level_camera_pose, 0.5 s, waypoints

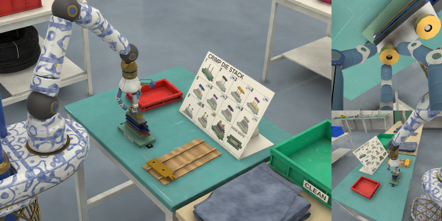R -133 1154 1788, 0 100 1, -58 1 -81, 32, tips 0 -24 146, 22 12 146, -20 11 146. Base. Camera 1279, 1 55 84, 100 -1 0
R467789697500600501442501419032t500500500i500500500m500500500 B500500500

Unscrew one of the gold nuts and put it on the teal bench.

R467788697500600501443501418033t500500501i499500500m500501500
